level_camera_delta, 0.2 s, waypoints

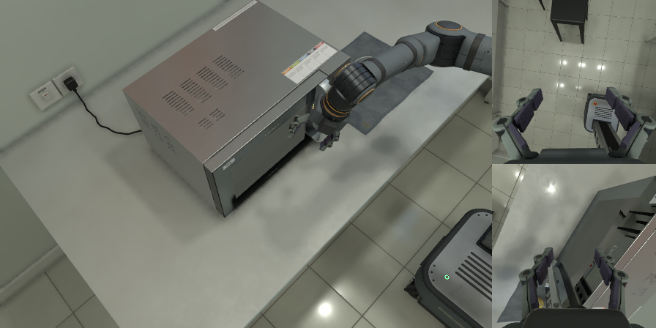R 98 832 567, -33 94 8, -91 -34 22, 74. L 789 766 -87, -16 93 -33, -80 7 60, 106. Camera 1107, -6 86 51, 100 7 0

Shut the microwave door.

done
